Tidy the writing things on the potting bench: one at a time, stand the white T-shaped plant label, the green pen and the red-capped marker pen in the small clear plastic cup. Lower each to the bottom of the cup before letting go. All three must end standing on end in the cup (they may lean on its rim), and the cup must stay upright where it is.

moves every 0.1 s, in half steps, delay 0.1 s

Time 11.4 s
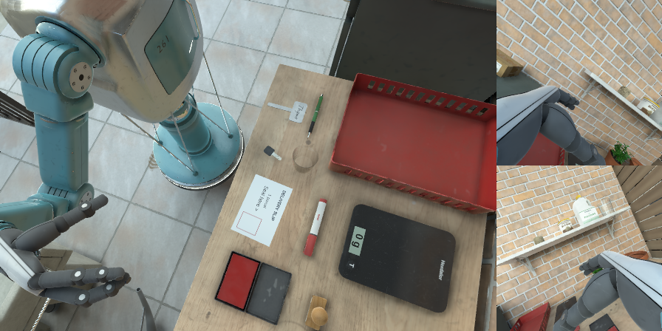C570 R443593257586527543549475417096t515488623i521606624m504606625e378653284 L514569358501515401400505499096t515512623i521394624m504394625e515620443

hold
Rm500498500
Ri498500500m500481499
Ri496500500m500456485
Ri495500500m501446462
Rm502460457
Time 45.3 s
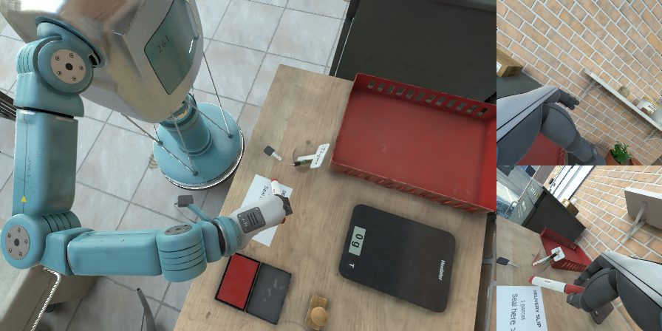C570 R499643276535593515583463541008t515530624i515560626m506545563e394621259 L514569358501515401400505499096t515512623i521394624m504394625e515620443

R480464535475478486500
R481466537475478486500
R484466538475478484500
R488466541474478485500e494480497
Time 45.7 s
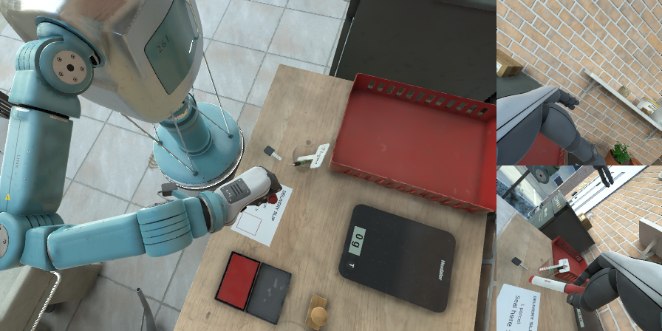C570 R495635283544590503570464561008t515530624i515560626m506545563e390617258 L514569358501515401400505499096t515512623i521394624m504394625e515620443

R490468541475478486500e503486496
R495468541475478486500e510496497
R499472541475478486500
R502472542475478486500
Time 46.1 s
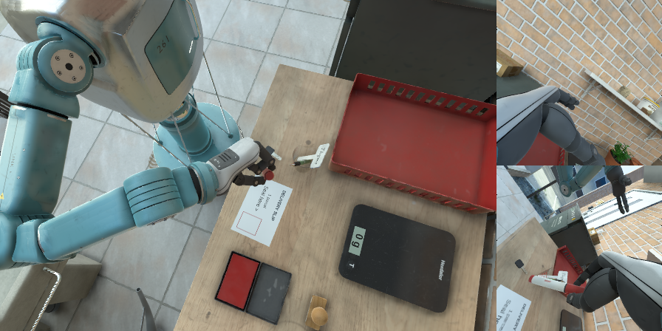C570 R495628292553585493556471578008t515530624i515560626m506545563e392615257 L514569358501515401400505499096t515512623i521394624m504394625e515620443

R508474544473478487500
R512476543473478487500
R516480543474478485500
R520484541474478485500
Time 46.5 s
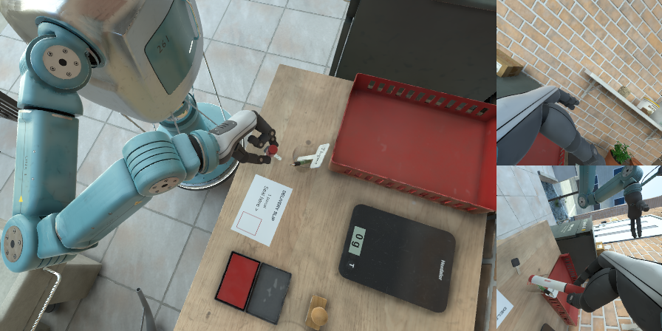C570 R497623301563576486539484590008t515530624i515560626m506545563e402619258 L514569358501515401400505499096t515512623i521394624m504394625e515620443

R524486540472480486500
R528490539473480487500
R531496536473480487500
R531504533472480486500
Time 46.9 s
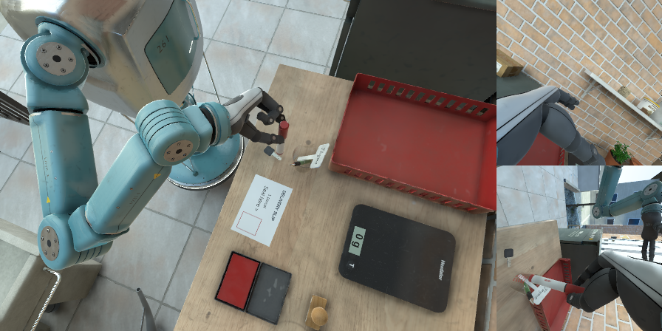C570 R503620309573566482524500597008t515530624i515560626m506545563e415622260 L514569358502515401400505499096t515512623i521394624m504394625e515620443

R529510530473482487500
R527514524476484490500
R522520515482488492500
R515528510487492493500t502510498
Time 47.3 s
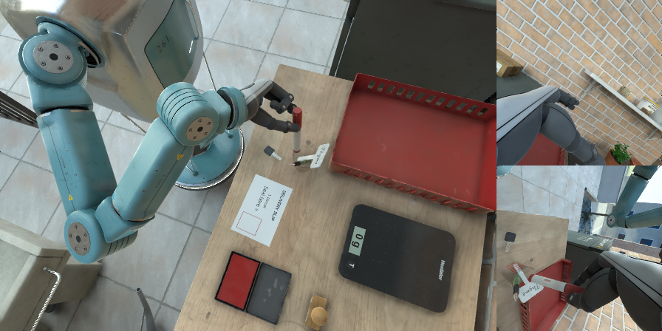C570 R510623314580557480513516598007t515530624i515560626m506545563e422625263 L514569358501515401400505499096t515512623i521394624m504394625e515620443

R508524507494496497500
R504512503
hold
hold
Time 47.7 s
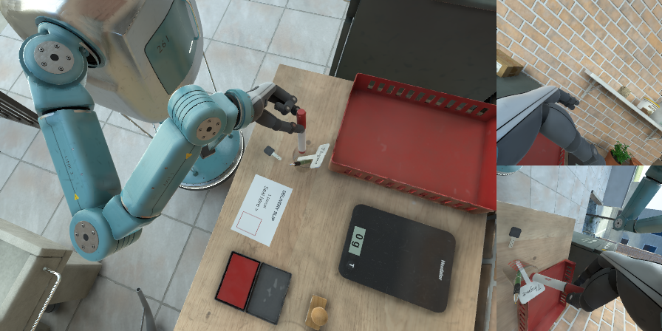C570 R511626315581555480512519597008t517530625i515560626m506545563e422626263 L514569358501515401400505499096t515512623i521394624m504394625e515620443

hold
R497510499498498501500
R496520497494496501500
R497532495
R499542494
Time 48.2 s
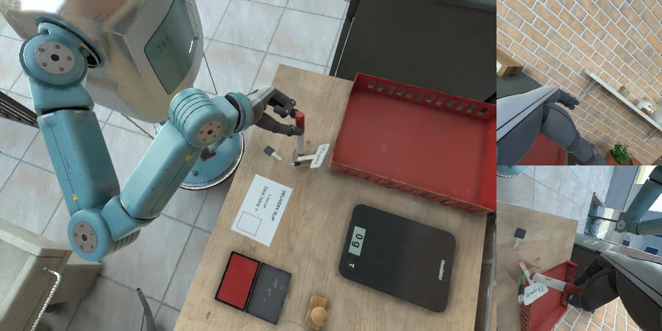C570 R510631314581555480510522597008t517530625i515560626m506545563e420627263 L514569358501515401400505499096t515512623i521394624m504394625e515620443

R498548492498500501500
R500548491
R502542492
R503534494
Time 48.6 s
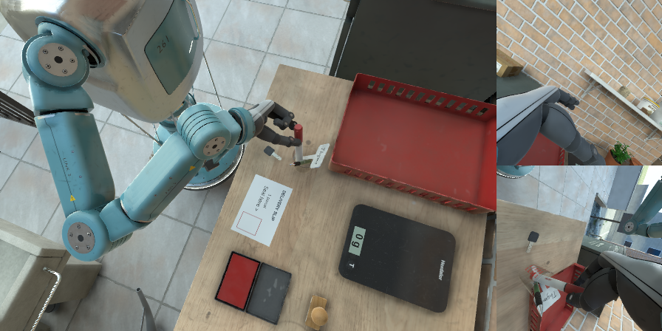C570 R510640313581555479510522597008t517530625i515560626m506545563e416630263 L514569358501515401400505499096t515512623i521394624m504394625e515620443

R502524495
R501514497t500508498i501492498
R502506499t500503499i500497499
Rt500499500i500501500
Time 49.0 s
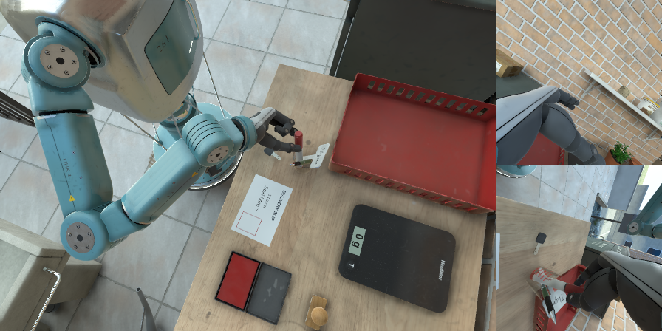C570 R511643312581555479510522597008t517530625i515561626m506545563e414631264 L514569358501515401400505499096t515512623i521394624m504394625e515620443

R500500500t500499500i500501500
Rt500498500i500502500
Rt500498500i500502500
Rt500495500i500507500m500500502
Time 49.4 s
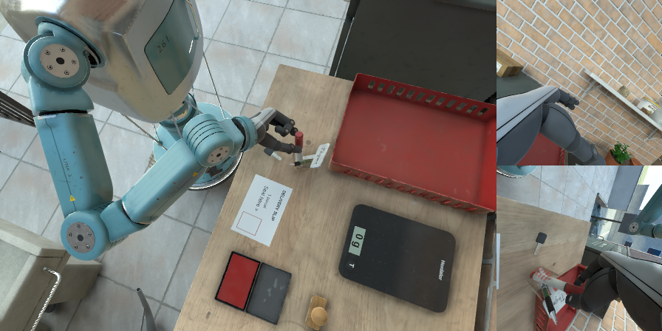C570 R511643312581555479510522597012t516527625i515563626m506545563e414631264 L514569358501515401400505499096t515512623i521394624m504394625e515620443

Ri500506499m500501504
Rt499499499m500499505
Rm500498507
hold
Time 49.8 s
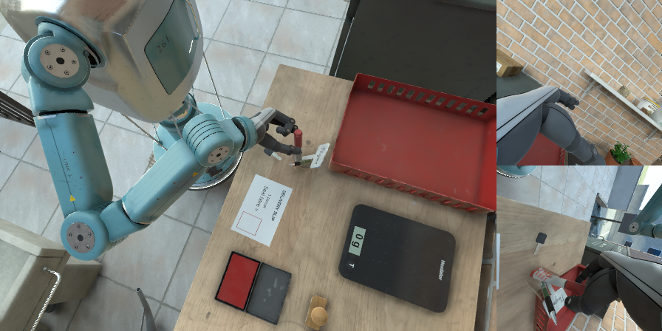C570 R511643312581555479510522597017t516525624i515569625m506544569e414631264 L514569358501515401400505499096t515512623i521394624m504394625e515620443

Rm500499504
Ri500499500m500500502
Rm500500502
hold
R498500501t500497500i500503500
R490494503
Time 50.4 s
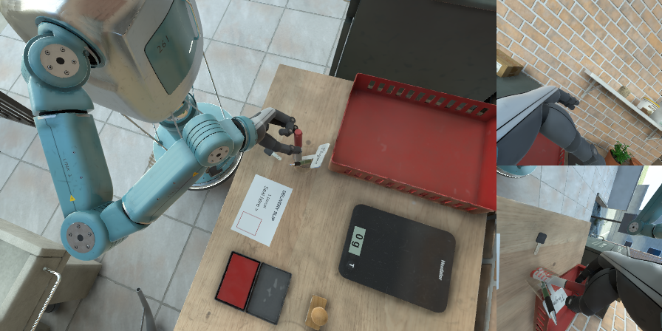C570 R511643312581555479510522597017t515525624i516569625m506543574e414631263 L514569358501515401400505499096t515512623i521394624m504394625e515620443

R480488504
R468478499
R459472490t500497500i500503500
R451466472t500493500i500507500
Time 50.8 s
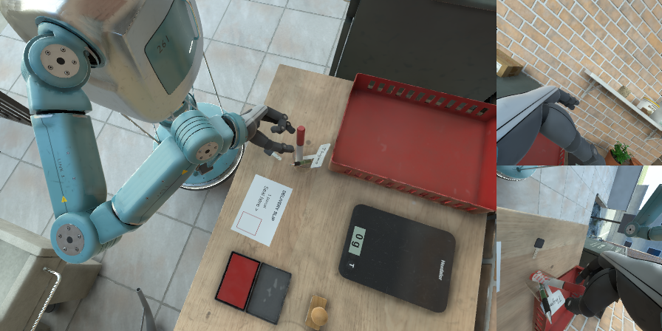C570 R504639312581555479510522597021t515522624i516572625m506543574e409628261 L514569358501515401400505499096t515512623i521394624m504394625e515620443

R447462451
R449466434
R456470426
R466474428
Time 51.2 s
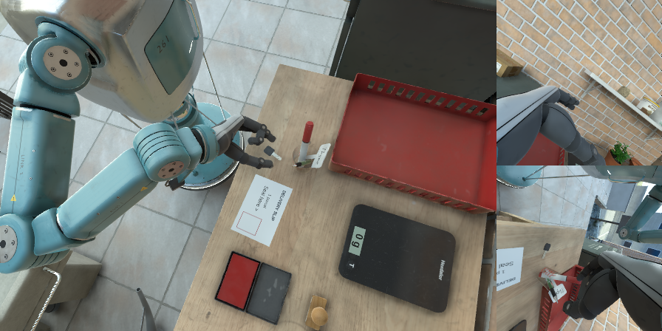C570 R493632299581555479510522597030t515516624i515578625m506543574e391611257 L514569358501515401400505499096t515512623i521394624m504394625e515620443

R471480434
R479486448
R486490462
R493494479
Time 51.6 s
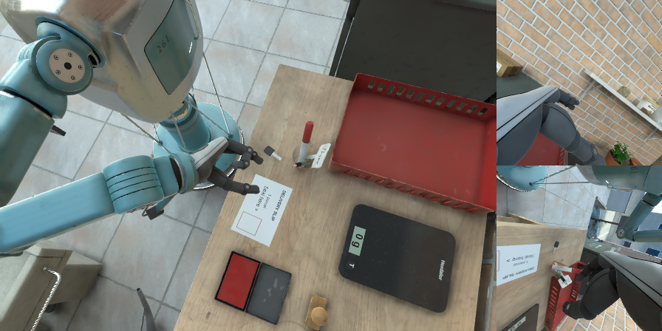C570 R489628287581555479510522597030t515516624i515578625m506543574e380593258 L514569358501515401400505499096t515512623i521394624m504394625e515620443

R498498492
hold
hold
hold
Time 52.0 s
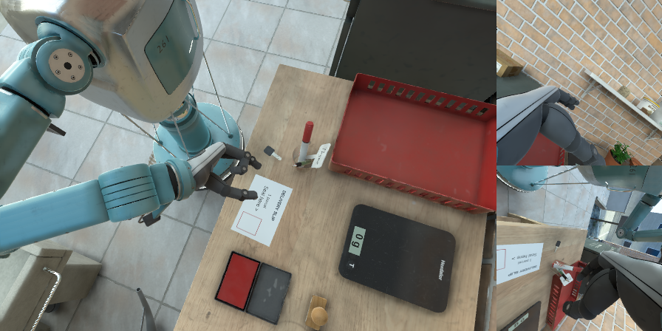C570 R488628286581555479510522597030t515516624i515578625m506543574e380592258 L514569358501515401400505499096t515512623i521394624m504394625e515620443

hold
hold
hold
hold
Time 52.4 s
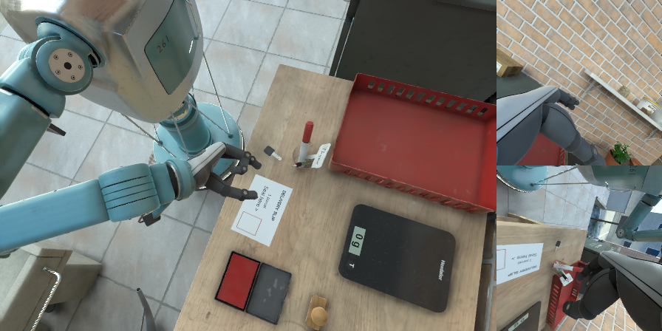C570 R488628286581555479510522597030t515516624i515578625m506543574e380592258 L514569358501515401400505499096t515512623i521394624m504394625e515620443

hold
hold
hold
hold
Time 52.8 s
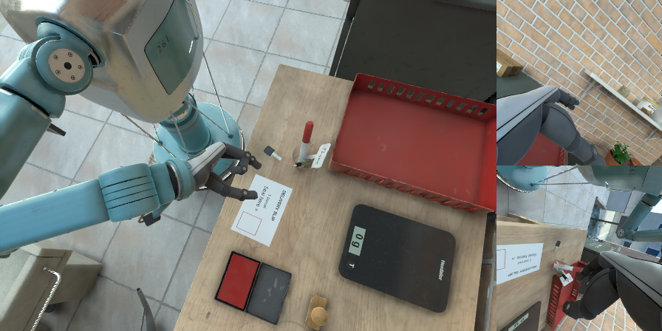C570 R488628286581555479510522597030t515516624i515578625m506543574e380592258 L514569358501515401400505499096t515512623i521394624m504394625e515620443

done
